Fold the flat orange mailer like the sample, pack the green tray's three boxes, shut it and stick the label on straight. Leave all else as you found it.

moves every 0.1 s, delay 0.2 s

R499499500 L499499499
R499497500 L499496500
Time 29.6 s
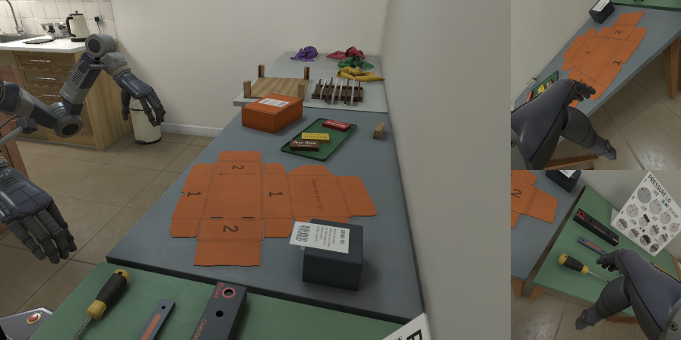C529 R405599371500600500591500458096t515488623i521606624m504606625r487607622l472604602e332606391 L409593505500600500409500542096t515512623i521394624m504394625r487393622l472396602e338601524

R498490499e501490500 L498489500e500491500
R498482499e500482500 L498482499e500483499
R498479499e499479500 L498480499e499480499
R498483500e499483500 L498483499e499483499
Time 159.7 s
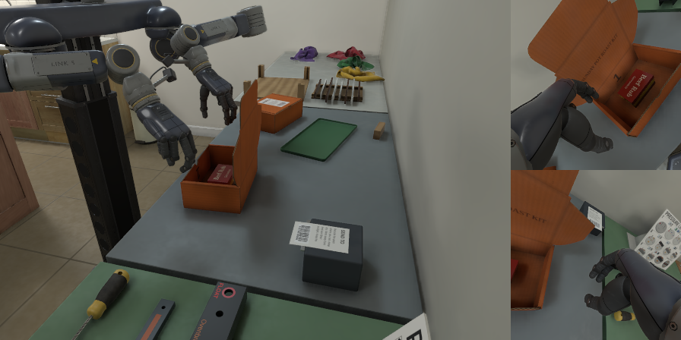C529 R454590426500600500583500444028t515525624i524568625m506569625r490541566l478539560e363535401 L469590499500600500417500556076t515499624i524408626m507408625r490460566l479461560e495532576

hold
Le502508500
Le504517499
Le505525497
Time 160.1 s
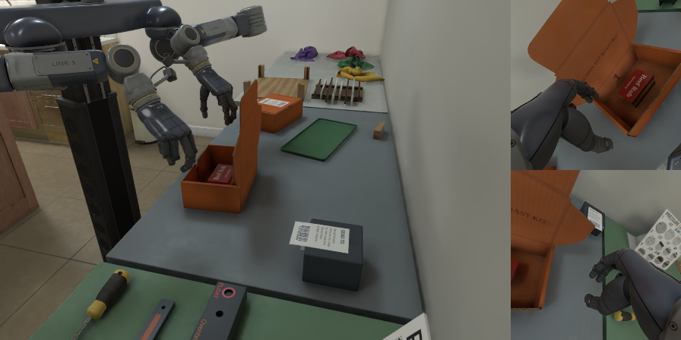C529 R455590426500600500583500444028t515525624i524568625m506569625r490541566l478539560e364535401 L469590499500600500417500556076t515499624i524408626m507408625r490460566l479461560e495532576

Le504521497
hold
hold
hold
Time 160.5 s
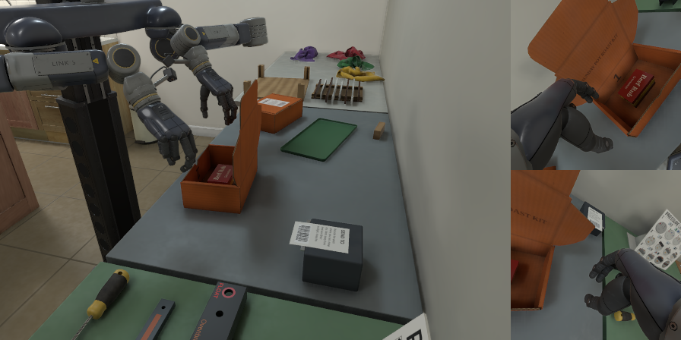C529 R455590426500600500583500444028t515525624i524568625m506569625r490541566l478539560e364535401 L469590499500600500417500556076t515499624i524408626m507408625r490460566l479461560e496540575

Re501506499
Re502515498
Re502521497
Re503519498
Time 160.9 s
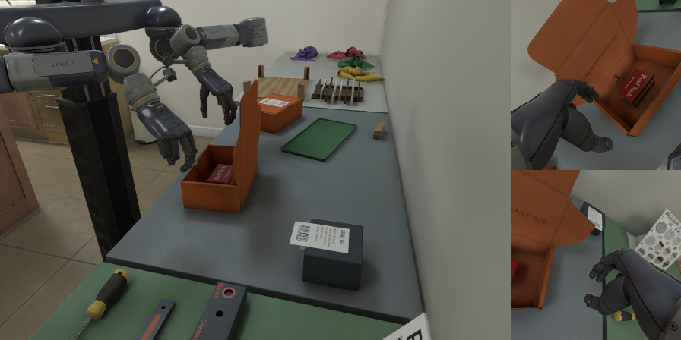C529 R455590426500600500583500444028t515525624i524568625m506569625r490541566l478539560e364536401 L469590499500600500417500556076t515499624i524408626m507408625r490460566l479461560e496540575

hold
hold
hold
B498497503
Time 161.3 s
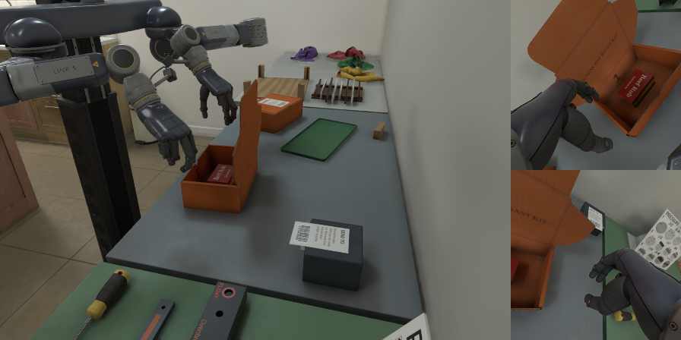C529 R455590426500600500583500444028t515525624i524568625m506569625r490541566l478539560e364543400 L469590499500600500417500556076t515499624i524408626m507408625r490460566l479461560e496541575

B493490512
B486479524
B479467536
B473458546
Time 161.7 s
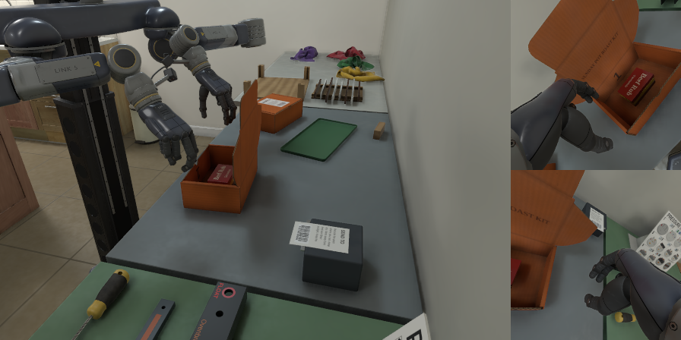C529 R455590427500600500584500446028t515525624i524568625m506569625r490541566l478539560e364543399 L468590500500600500416500554076t515499624i524408626m507408625r490460566l479461560e494540576

B470452552
B468449556
B468449557
B470451555
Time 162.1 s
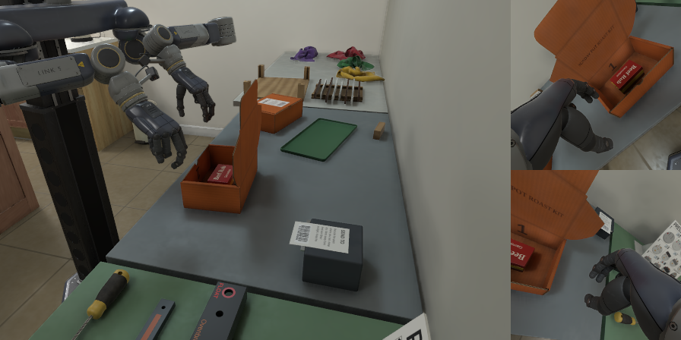C529 R447590429500600500591500459028t515525624i524568625m506569625r490541566l478539560e362543390 L449589504501600500409500541076t515499624i524408626m507408625r490460566l479461560e468540582

B473456550
B477463542
B482472531
B488483519
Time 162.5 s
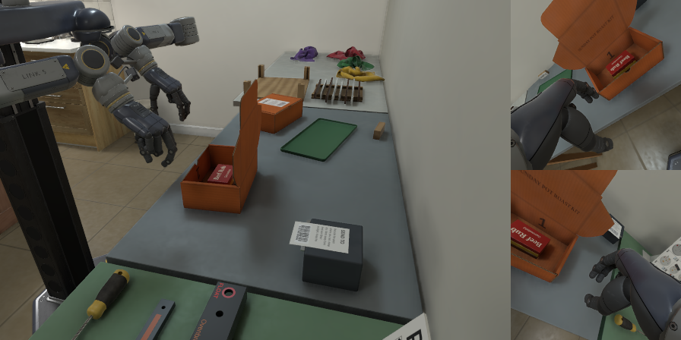C529 R440590431500600500597500476028t515525624i524568625m506569625r490541566l478539560e364543377 L429590505500600501403500524076t515499624i524408626m507408625r490460566l479461560e429541586

hold
hold
hold
hold
